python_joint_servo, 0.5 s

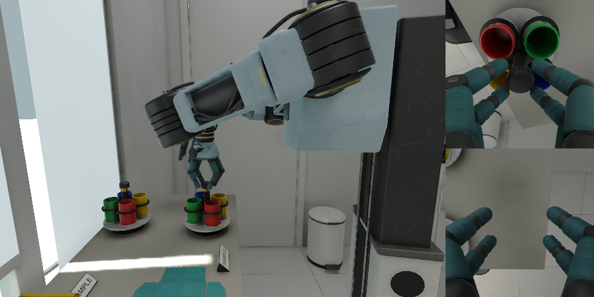R joints 30 61 -29 108 63 -86 106, 501 -329 193, 28 7 -96, 24 -97 0, 57, tips 19 -37 131, 19 37 131, -19 36 131, -19 -36 131. L joints 69 -9 -88 78 -111 91 79, 364 -140 152, -1 0 -100, 99 -14 -1, 24, tips 18 20 131, 19 -20 131, -19 -20 131, -19 20 131. Torso joints 760. Base. Camera 119 615 411, 24 -95 -19, -97 -24 -2
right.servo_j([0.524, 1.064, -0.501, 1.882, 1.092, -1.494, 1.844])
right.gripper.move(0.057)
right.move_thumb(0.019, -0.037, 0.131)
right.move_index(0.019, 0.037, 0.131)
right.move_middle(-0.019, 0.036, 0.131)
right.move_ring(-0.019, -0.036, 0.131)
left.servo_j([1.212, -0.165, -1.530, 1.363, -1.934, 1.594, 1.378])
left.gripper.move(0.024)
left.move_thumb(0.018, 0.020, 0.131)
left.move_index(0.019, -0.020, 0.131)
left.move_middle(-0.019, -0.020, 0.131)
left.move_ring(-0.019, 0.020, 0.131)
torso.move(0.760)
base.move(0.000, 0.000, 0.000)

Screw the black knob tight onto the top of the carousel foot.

left.servo_j([1.222, -0.160, -1.542, 1.374, -1.928, 1.582, 1.269])
left.gripper.move(0.007)
left.move_thumb(0.018, 0.010, 0.131)
left.move_index(0.019, -0.013, 0.131)
left.move_middle(-0.019, -0.011, 0.131)
left.move_ring(-0.019, 0.014, 0.131)
